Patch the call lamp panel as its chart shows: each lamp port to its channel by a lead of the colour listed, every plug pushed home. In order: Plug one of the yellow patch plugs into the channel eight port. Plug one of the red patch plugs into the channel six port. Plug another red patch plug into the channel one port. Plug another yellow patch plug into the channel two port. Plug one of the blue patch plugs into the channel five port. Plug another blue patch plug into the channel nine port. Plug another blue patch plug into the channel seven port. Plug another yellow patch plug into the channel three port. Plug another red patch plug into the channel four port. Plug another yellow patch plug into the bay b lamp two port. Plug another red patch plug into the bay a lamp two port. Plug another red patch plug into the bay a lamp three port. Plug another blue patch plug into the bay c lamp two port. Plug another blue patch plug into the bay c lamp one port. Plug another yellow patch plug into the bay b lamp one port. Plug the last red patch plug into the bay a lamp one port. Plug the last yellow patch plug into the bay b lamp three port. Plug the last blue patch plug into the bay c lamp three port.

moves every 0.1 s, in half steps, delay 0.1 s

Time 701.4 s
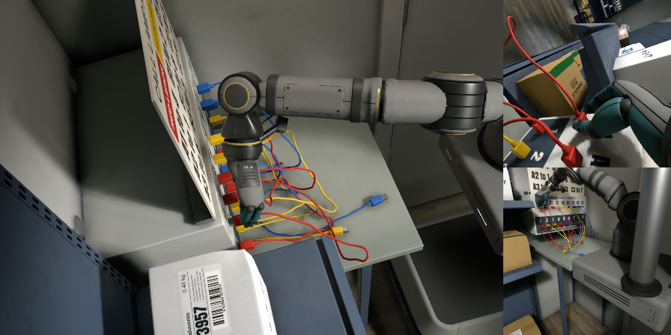C557 R467697350468594487522494403004t514528604i513551605m506538553e550662372

hold
R494500502t500516494i503483493
R492500505t502527487i506472485
R490500507t504536480i508465477
R486500507
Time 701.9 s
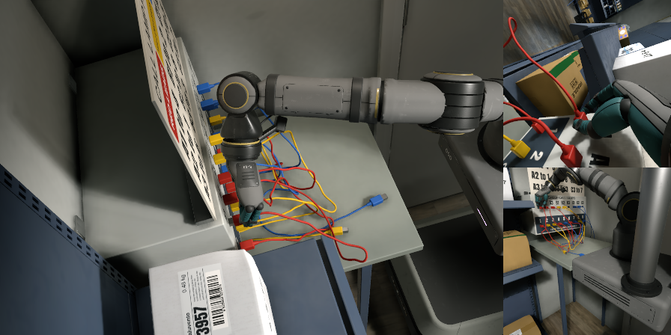C557 R467697350468594487522494403003t514528604i513550605m506538553e550662373

R483502509i508465477
R481500509t504535480i508464476
R479502509
R474502508
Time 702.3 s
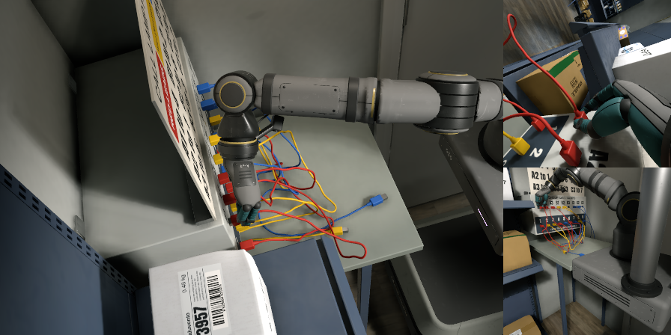C557 R465697350468594487523494403002t514529604i514551605m506538553e548664374

R472502506
R472504504t504535479i507464477m500500499e479526511
R472504502e480528507
R474506500e484526503
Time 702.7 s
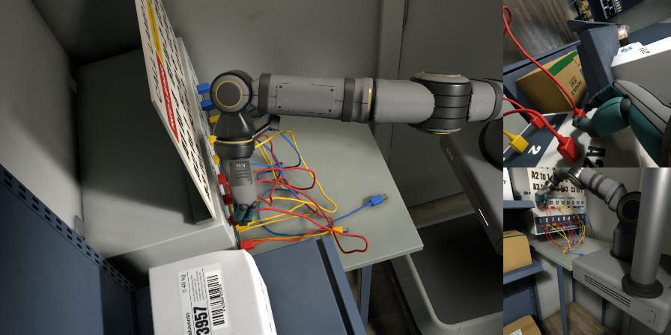C557 R464697350468594487523494403002t517530603i514552605m506538553e546666376

hold
hold
hold
hold
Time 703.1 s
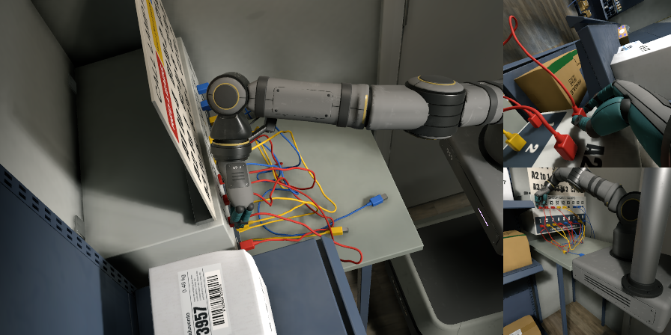C557 R463697350468594487523494403001t519531603i514552606m506538552e544669376

hold
hold
hold
hold
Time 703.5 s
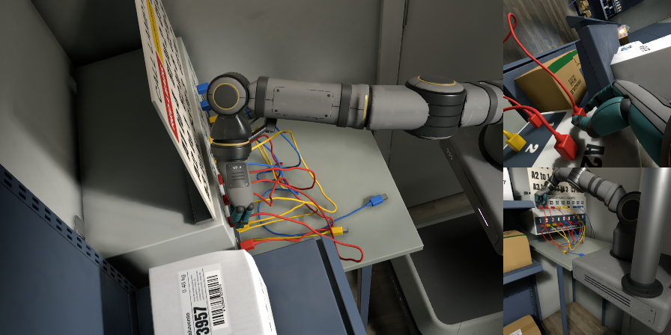C557 R463697350468594487523494403001t519531603i514552606m506538552e544669376

hold
hold
hold
hold
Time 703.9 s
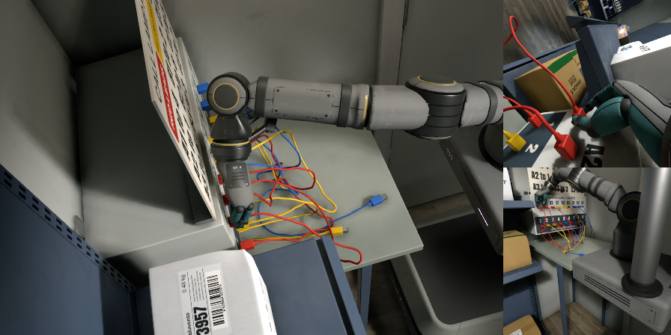C557 R463697350468594487523494403001t519531603i514552606m506538552e544669376

Rt500532482i507464478
R488504505t499517493i503481492
R490504505t499500500i500500501
R496504502t499499500i499501500
